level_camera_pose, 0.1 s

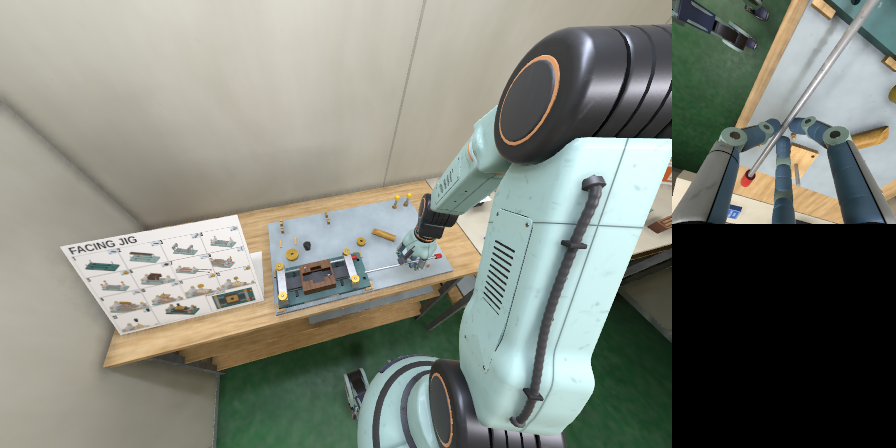R 242 651 353, 1 100 1, -24 -1 97, 13, tips 0 -13 148, 14 7 147, -14 7 147. Base. Camera 734, 0 79 61, 100 0 0
R561663338501600501476499597013t500500500i500500500m500500500 B500500500

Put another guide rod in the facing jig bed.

R560664338501600501476499597000t500503499i499497499m501497499
